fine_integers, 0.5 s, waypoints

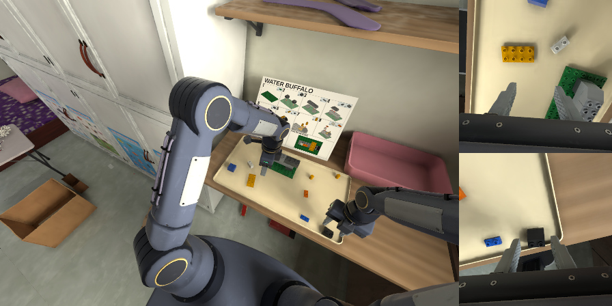R 345 -243 888, 0 1 -100, -31 -95 -1, 47. L 486 42 913, 1 0 -100, 100 4 1, 59. Base. Camera 44 27 1519, 59 23 -78, 37 -93 0
34499,-24281,88766,-30949,4999,-16,4656,48630,4225,91295,21763,22576,30,5874,0,0,0

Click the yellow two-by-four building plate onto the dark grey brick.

34514,-24256,88784,-30955,4999,-33,4656,44710,8416,88477,20974,23436,-24,7856,10,-3,4
